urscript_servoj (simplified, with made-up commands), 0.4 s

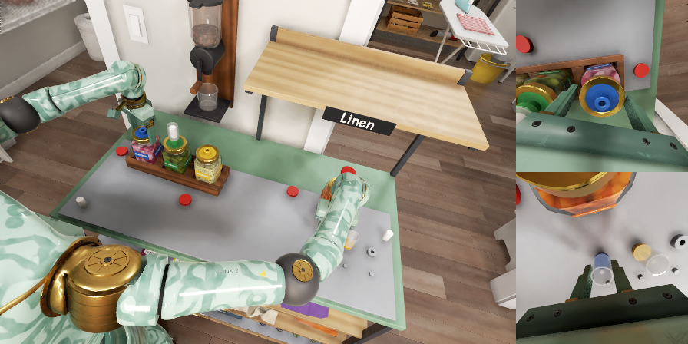R joints 76 72 -65 58 116 -105 18, 478 -631 64, 0 0 -100, 0 -100 0, 33. L joints 92 4 -67 62 119 -132 -101, 590 26 148, 0 0 -100, 39 92 0, 84. Torso joints 256. Base. Camera -4 -460 802, 65 9 -75, 26 -96 11
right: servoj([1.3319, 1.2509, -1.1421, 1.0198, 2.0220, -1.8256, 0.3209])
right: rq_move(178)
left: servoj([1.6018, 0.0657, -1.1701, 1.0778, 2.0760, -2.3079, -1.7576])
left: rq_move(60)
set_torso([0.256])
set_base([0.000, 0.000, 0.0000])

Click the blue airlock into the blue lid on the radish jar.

right: servoj([1.3721, 1.2736, -1.1343, 1.0774, 2.0531, -1.9034, 0.3938])
right: rq_move(201)
left: servoj([1.6328, 0.0925, -1.1743, 1.1183, 2.1464, -2.3396, -1.7269])
set_base([0.000, 0.000, -0.0001])
